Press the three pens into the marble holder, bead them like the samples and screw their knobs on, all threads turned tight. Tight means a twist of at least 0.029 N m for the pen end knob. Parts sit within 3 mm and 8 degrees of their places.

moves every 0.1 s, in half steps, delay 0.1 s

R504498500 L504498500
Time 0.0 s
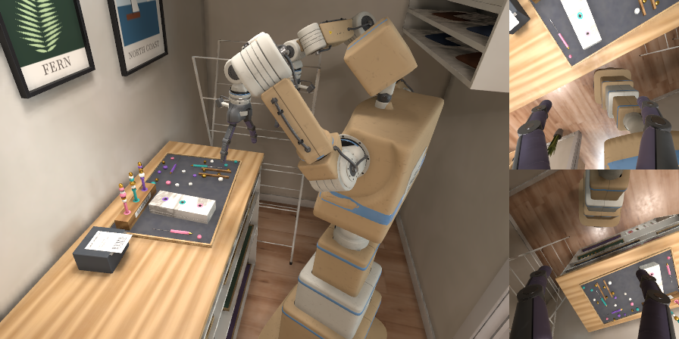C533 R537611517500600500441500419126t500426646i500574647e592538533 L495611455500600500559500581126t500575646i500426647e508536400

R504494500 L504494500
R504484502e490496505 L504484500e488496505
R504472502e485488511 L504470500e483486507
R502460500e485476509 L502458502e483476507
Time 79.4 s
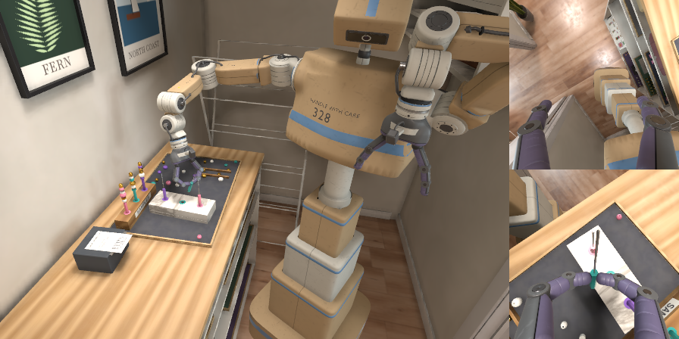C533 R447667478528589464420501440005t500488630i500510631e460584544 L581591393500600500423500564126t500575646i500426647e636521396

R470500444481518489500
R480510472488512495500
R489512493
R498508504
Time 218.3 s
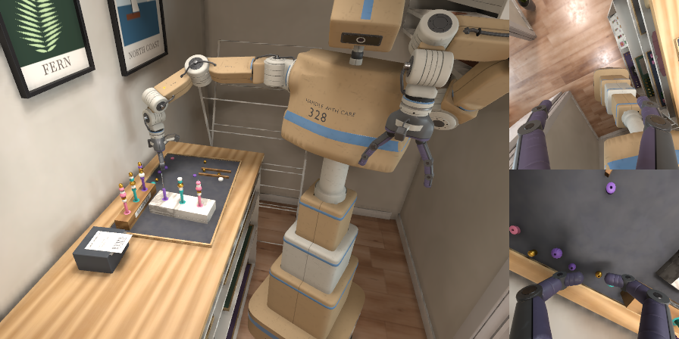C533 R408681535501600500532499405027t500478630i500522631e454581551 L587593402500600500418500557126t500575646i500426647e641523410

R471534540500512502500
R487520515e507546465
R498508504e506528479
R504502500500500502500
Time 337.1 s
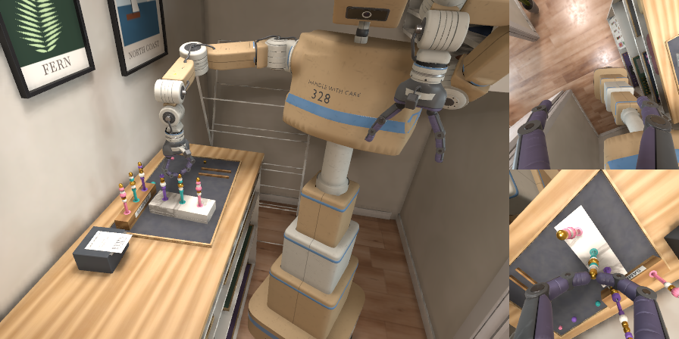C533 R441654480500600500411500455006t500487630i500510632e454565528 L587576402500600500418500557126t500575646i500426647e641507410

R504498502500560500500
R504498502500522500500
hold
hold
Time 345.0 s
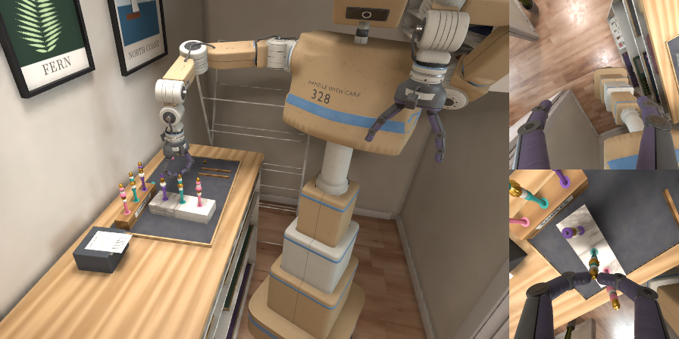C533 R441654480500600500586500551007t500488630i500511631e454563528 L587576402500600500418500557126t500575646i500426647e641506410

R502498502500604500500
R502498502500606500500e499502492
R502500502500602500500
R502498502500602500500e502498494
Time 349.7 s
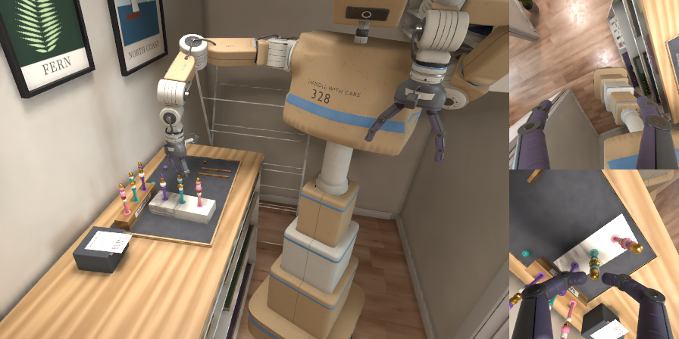C533 R441655480500600500577500436019t500482630i500518631e454558526 L587576402500600500418500557126t500575646i500426647e641507410

R502496502500398502500
R504496502500396500500e501496492
R504496502500396500500
R502498502500396500500e498504498
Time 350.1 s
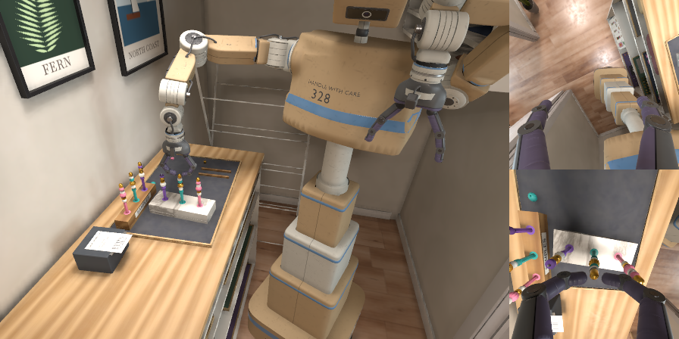C533 R441655480501600500600499510019t500482630i500518631e454556525 L587576401500600500418500557126t500575646i500426647e641507410

R502498502500398500500
R502498502500400500500e498504498
R504496500498396500500
R504496502500396500500e500502496
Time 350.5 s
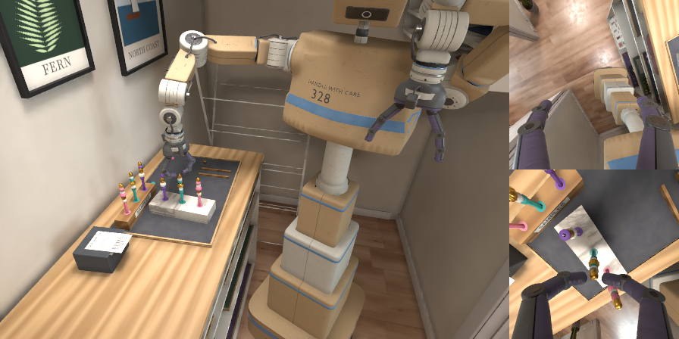C533 R441655480501600500564500577019t500482630i500518631e454556525 L587576402500600500418500557126t500575646i500426647e641507410

R502496502500398502500
R502496502500396502500e500500496
R504496500498398500500
R504498502500398500500e500502496
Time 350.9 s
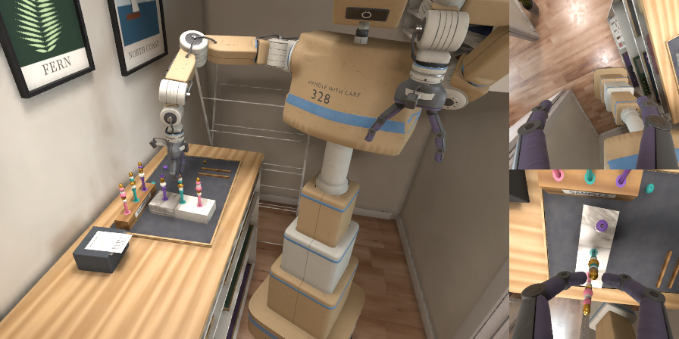C533 R441655480500600500491500600019t500482630i500518631e454556525 L587576402500600500418500557126t500575646i500426647e641506410

R502496502500396500500
R502496502500398500500e502504494
R502496500500398500500
R504498502500396500500
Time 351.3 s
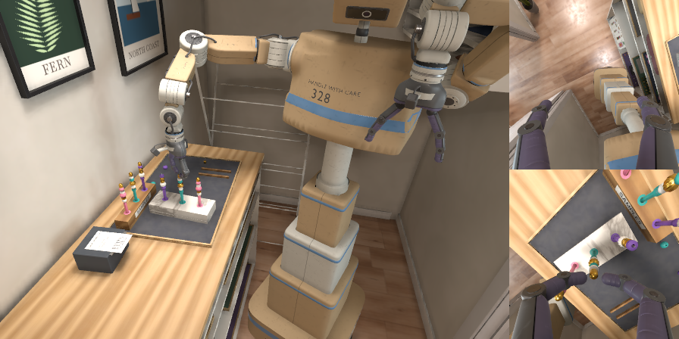C533 R441655480500600500424500565019t500482630i500518631e454556525 L587576402500600500418500557126t500575646i500426647e641507410

R504496502498420500500
R502496502500460500500
R502496502500490500500
hold
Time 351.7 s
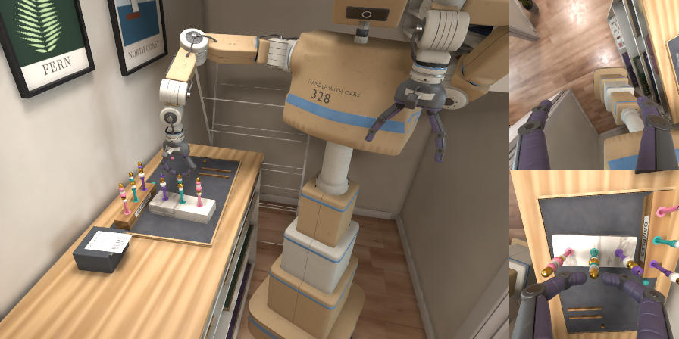C533 R441655480500600500403500523019t500482630i500518631e455554524 L587576402500600500418500557126t500575646i500426647e641507410

hold
Rt500505500i500494500
hold
Ri500494499
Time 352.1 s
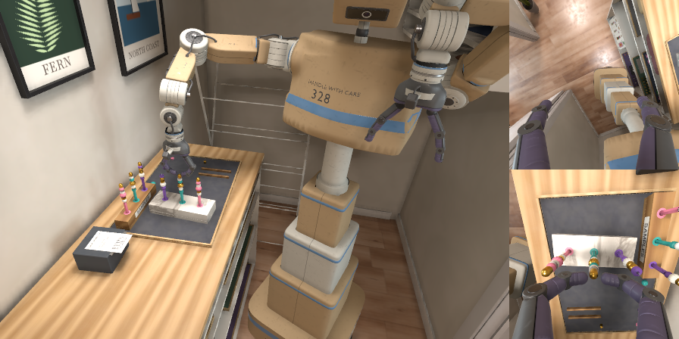C533 R441655480500600500403500523012t500486630i500514631e455554524 L587576402500600500418500557126t500575646i500426647e641507410

Rt500503499i500494499
Rt500503500i500494500
Rt500499500i500499500
Rt500504496i500491494
Rt500510492i500484488
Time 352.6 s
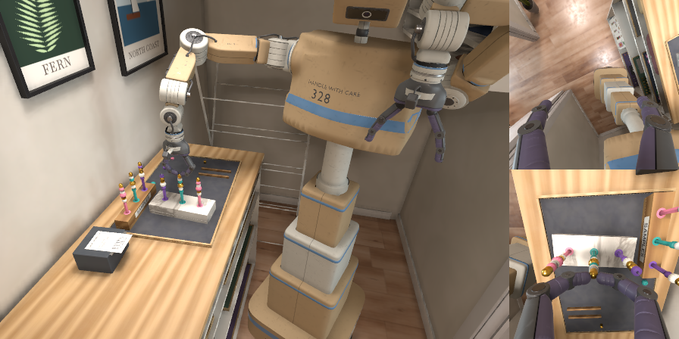C533 R441654480500600500403500523007t500487631i500511631e455554524 L587576402500600500418500557126t500575646i500426647e641507410

Rt500514489i500478483
Rt500514490
Rt500516490i500477483
hold
R504498500
hold
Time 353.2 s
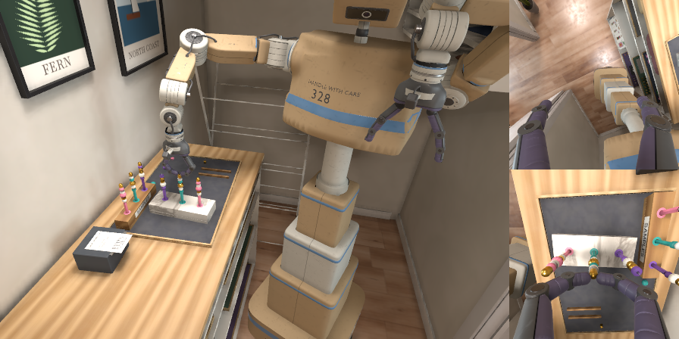C533 R441655480500600500403500523007t500488630i500511631e455554524 L587576402500600500418500557126t500575646i500426647e641507410

R504500500500524500500
R504500502500566500500
R502500502500594500500
R502500502500602500500
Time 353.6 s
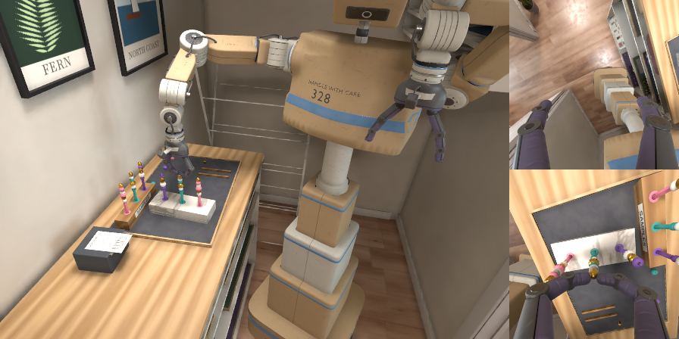C533 R441655480500600500421501561007t500488630i500511631e454556525 L587576402500600500418500557126t500575646i500426647e641507410

R504500502500604500500
R502500500502604500500
R502498500502604500500
R502498502500606500500
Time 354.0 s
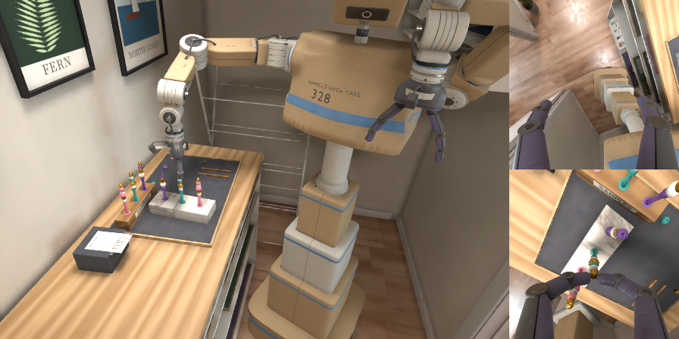C533 R441655480501600500486500599007t500488630i500511631e454560526 L587576402500600500418500557126t500575646i500426647e641507410

R502500502500604502500
R502500502500606500500
R502500502500604500500
R502498502502604500500
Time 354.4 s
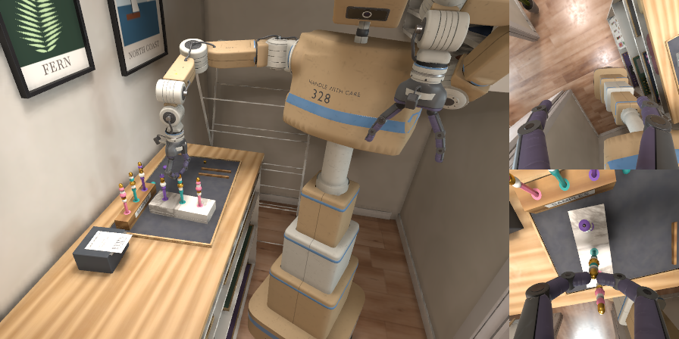C533 R441655480500600499560500580007t500488630i500511631e454563528 L587576402500600500418500557126t500575646i500426647e641507410

R502498502502606500500e501502490
R502500502500604500500
R502498502500604500500e499502492
R502498504500604500500e499494492
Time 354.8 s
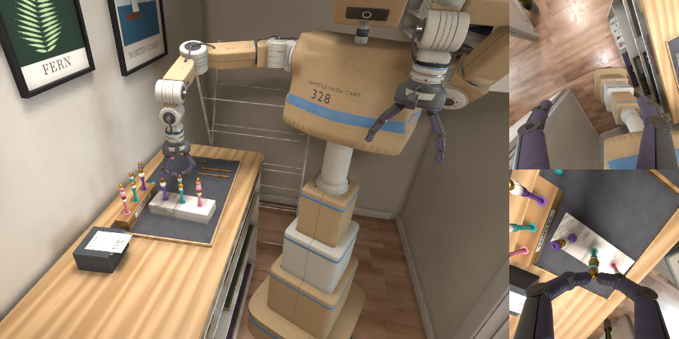C533 R441655480500600500599500513007t500488630i500511631e454564527 L587576401500600500418500557126t500575646i500426647e641506410

R502498502500602500500
R502498502500604500500e500506494
R502498502500604500500e502498494
R502498504500602500500
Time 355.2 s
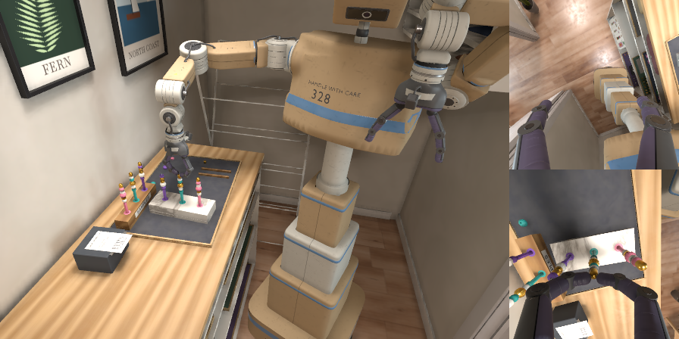C533 R441655480500600500579500439007t500488630i500511631e454563527 L587576402500600500418500557126t500575646i500426647e641507410

R502498502500602500500e502500494
R504498502500602500500
R504498502500602500500e502500494
R502498504500602498500
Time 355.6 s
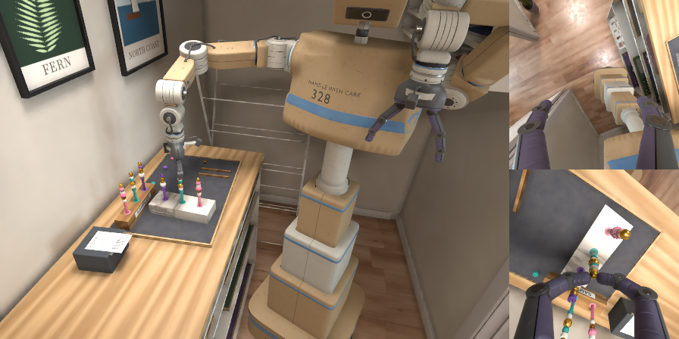C533 R441655480500600500513500401007t500488630i500511631e454563527 L587576402500600500418500557126t500575646i500426647e641507410

R502498502500602498500e502504494
R504498502500606500500e502498494
R504498502500606500500
R504498502500604500500
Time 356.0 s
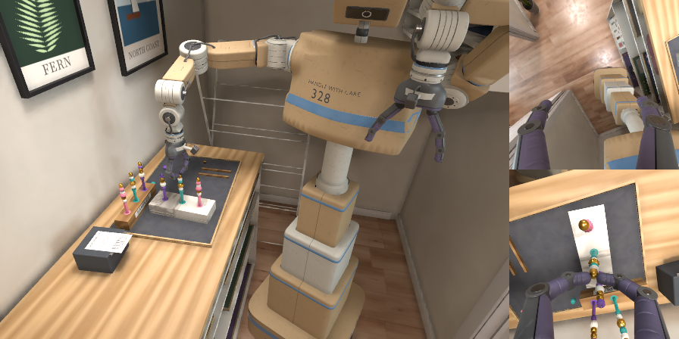C533 R441655480500600500440500420007t500488630i500511631e454564527 L587576402500600500418500557126t500575646i500426647e641506410

R504498502500604500500e500510494
R504498502500602500500
R504498502500578500500
R502498502500538500500
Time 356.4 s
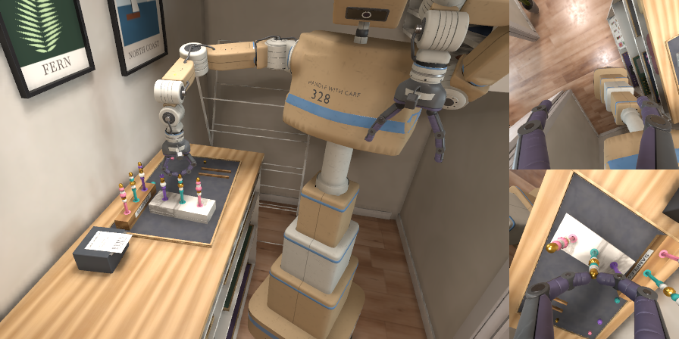C533 R441655480500600500402500479007t500488630i500511631e454566528 L587576402500600500418500557126t500575646i500426647e641507410

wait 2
Rt500511493i500481487
Rt500504498i500493496
Rt500499500i500501500
Rt500497500i500503500
Rt500494500i500506500
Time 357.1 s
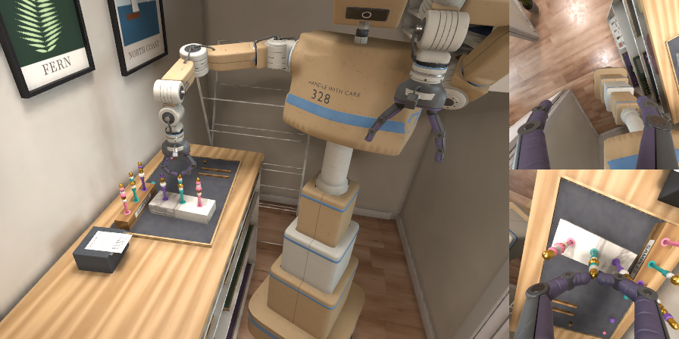C533 R441655480501600500401501484008t500487630i500512631e454566528 L587576402500600500418500557126t500575646i500426647e641507410

R504496500i500507500
Ri500505500
Ri500502500
hold
hold
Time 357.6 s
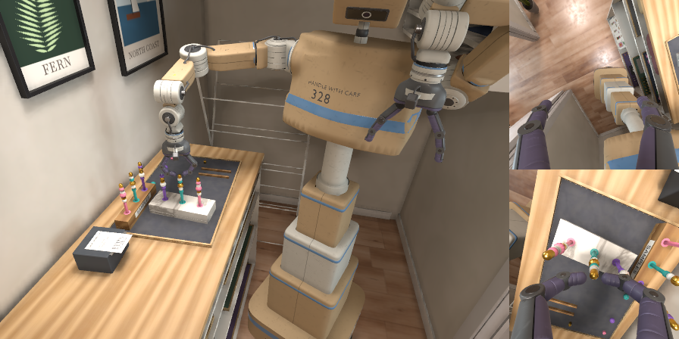C533 R441655480500600500401500484020t500481630i500518631e454566528 L587576402500600500418500557126t500575646i500426647e641507410

hold
Rt500501500
R504496502500492500500
R504496502500456500500
R502498502500418502500
R502498500500400502500e503486492
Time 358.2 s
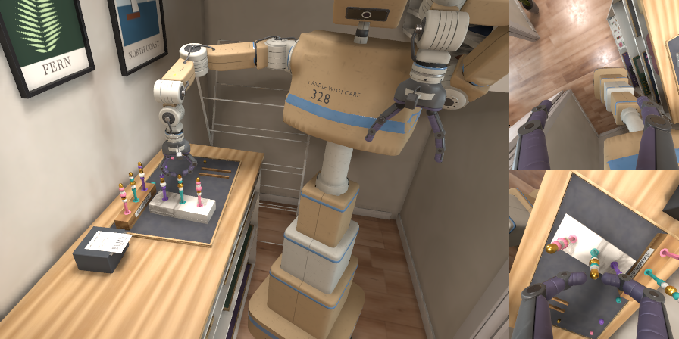C533 R441655480500600500412500453019t500482630i500518631e454565528 L587576402500600500418500557126t500575646i500426647e641507410

R504496502500396500500
R504496502500398500500
R504496502500396500500
R502496500500398500500e501488488
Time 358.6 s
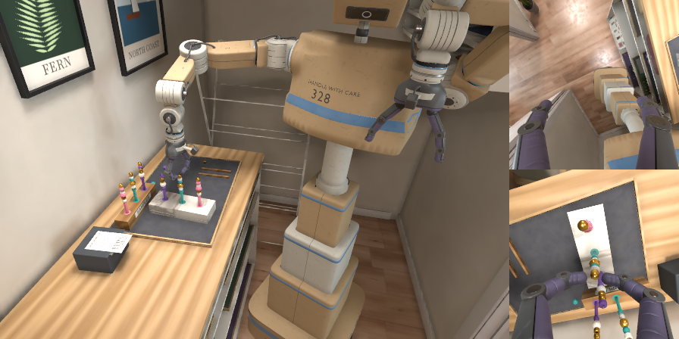C533 R441655480500600500471500404019t500482630i500518631e454562527 L587576402500600500418500557126t500575646i500426647e641507410

R502498502500398500500
R504496500500396500500
R504494502500396500500e501482488
R502496502500396500500
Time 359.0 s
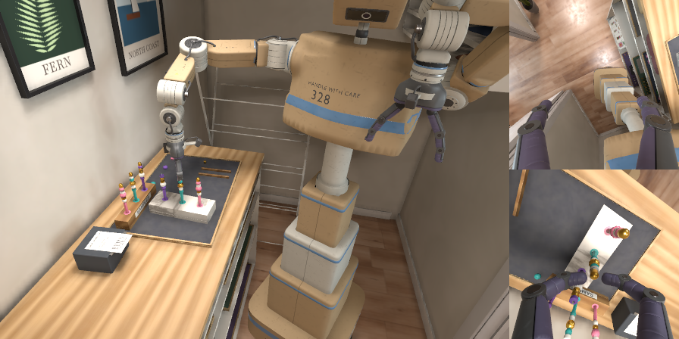C533 R441655480500600500547500412019t500482630i500518631e454559526 L587576402500600500418500557126t500575646i500426647e641507410

R502496500498398500500
R504498502500398500500
R502496502500396500500
R502496502500396500500
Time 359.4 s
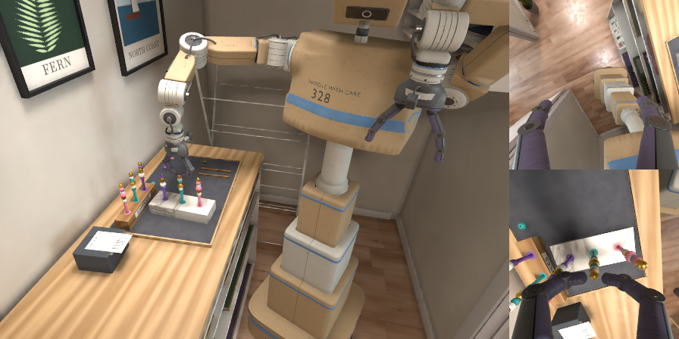C533 R441655480501600500596500471019t500482630i500518631e454557525 L587576402500600500418500557126t500575646i500426647e642506410

R504498502498398500500
R504496502498396502500e500504500
R502496502500396502500
R502498502500398500500e501502492
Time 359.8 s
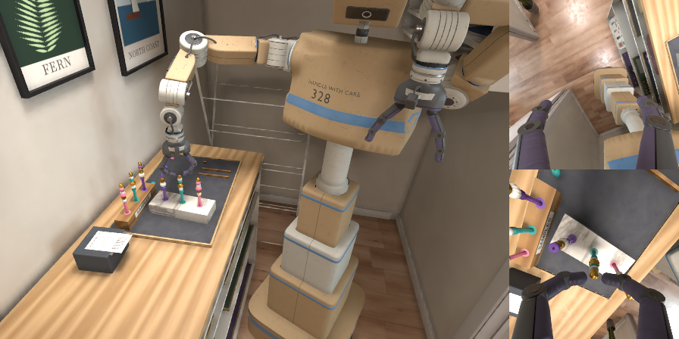C533 R441655480500600500588500547019t500482630i500518631e454556525 L587576402500600500418500557126t500575646i500426647e641507410

R504496500500396500500
R504496502500396500500e502506494
R502496502500396500500
R502498502500396500500e498506498
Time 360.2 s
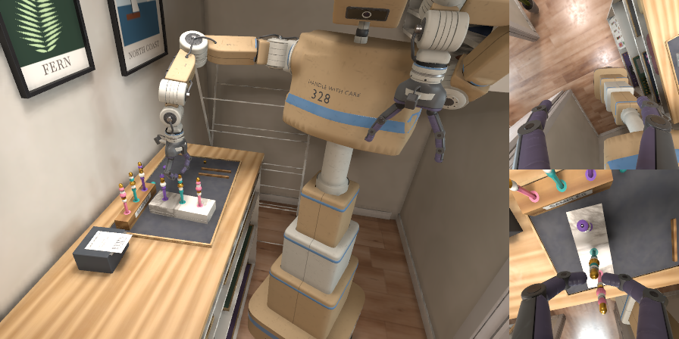C533 R441655480501600500529500596019t500482630i500518631e454556525 L587576402500600500418500557126t500575646i500426647e641507410

R504496500498398502500
R504498502498398500500e500502498
R502496502500396500500
R502496502500396500500e501500492
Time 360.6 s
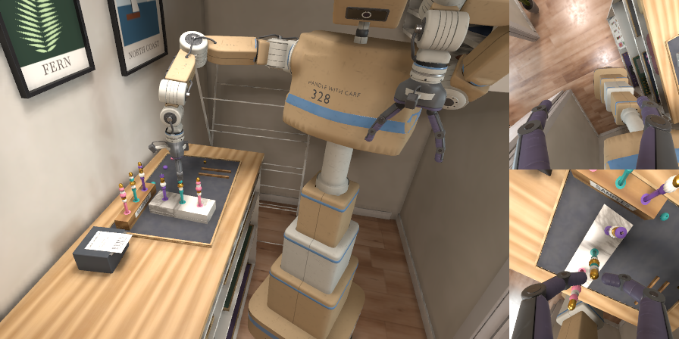C533 R441655480500600500453500588019t500482630i500518631e454556525 L587576402500600500418500557126t500575646i500426647e641507410

R504496500500396500500
R504498502500396500500
R502496502498406500500
R502496502498440500500
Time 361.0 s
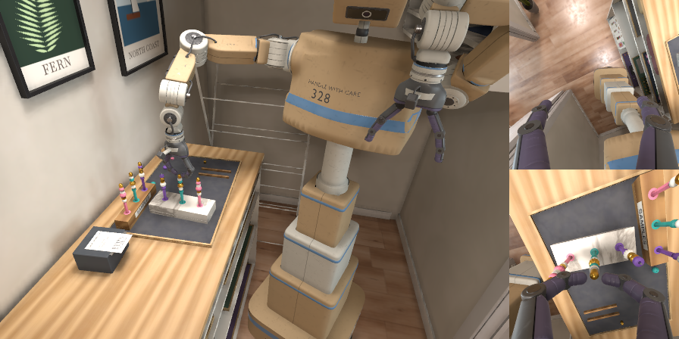C533 R441655480501600500405501532019t500482630i500518631e455554524 L587576401500600500418500557126t500575646i500426647e641506410

hold
R504496502500496502500
hold
hold
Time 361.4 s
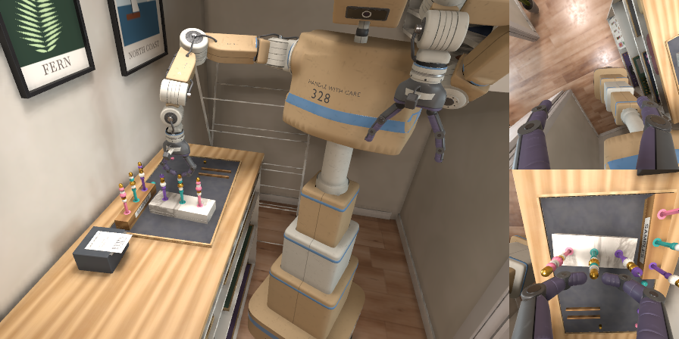C533 R441655480500600500402500522019t500482630i500518631e455554524 L587576402500600500418500557126t500575646i500426647e641506410

Rt500505500i500494500
hold
Ri500494500
Rt500503499i500494499
Rt500503500i500494500
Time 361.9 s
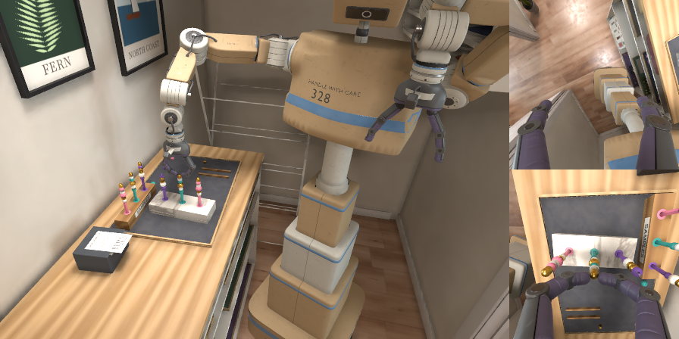C533 R441655480500600500402500522008t500487630i500512631e455554524 L587576402500600500418500557126t500575646i500426647e641506410

Rt500501500i500499500
Rt500504496i500491494
Rt500509492i500483487
Rt500514490i500477482
Ri500477483
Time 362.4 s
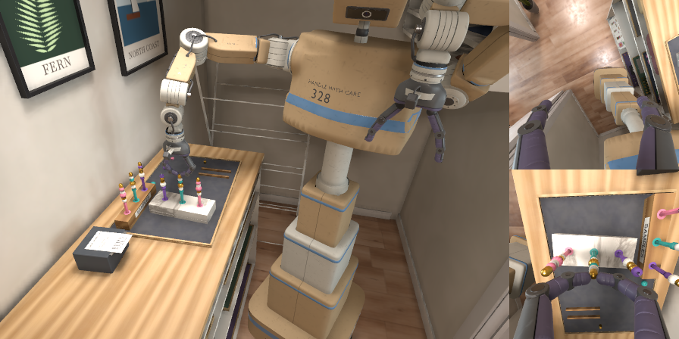C533 R441655480500600500402500522007t500487630i500511631e455554524 L587576402500600500418500557126t500575646i500426647e641506410

Rt500515490i500476483
R504498500
R502498500500508500500
R504498500500544500500
R504498502500582500500
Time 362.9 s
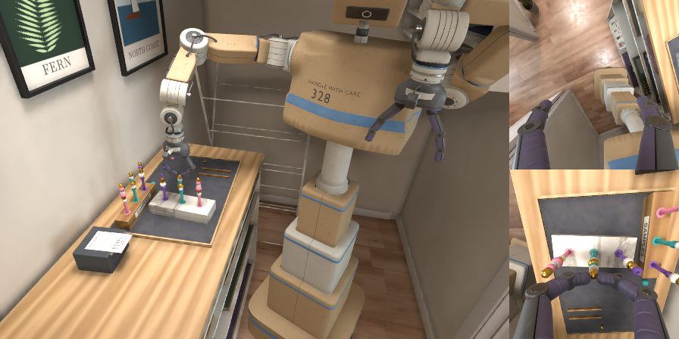C533 R441655480500600500407500536007t500488630i500511631e455555524 L587576402500600500418500557126t500575646i500426647e641506410

R502498502500600500500
R502498500500604500500
R504498500500602500500
R504498502500604500500
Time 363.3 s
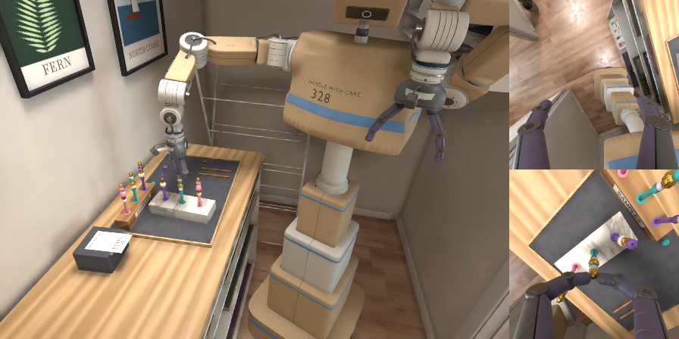C533 R441655480500600500458500591007t500488630i500511631e454558526 L587576402500600500418500557126t500575646i500426647e641506410

R502498502500602500500
R502498500500602500500
R502498500500604500500
R502498502500602500500
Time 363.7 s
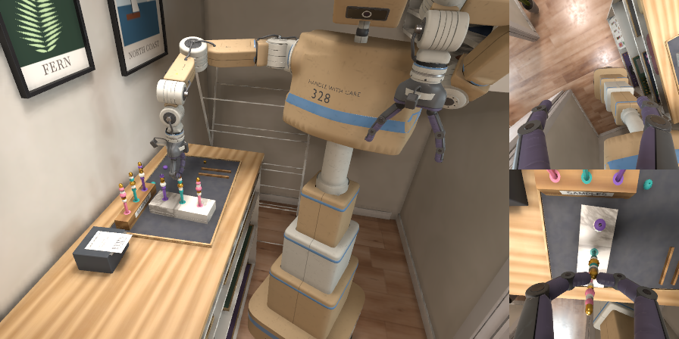C533 R441655480500600500534500594007t500488630i500511631e454562527 L587576402500600500418500557126t500575646i500426647e641506410

R502498502500604500500
R502498502500602500500
R502498502502602500500e503500492
R502498502502604500500
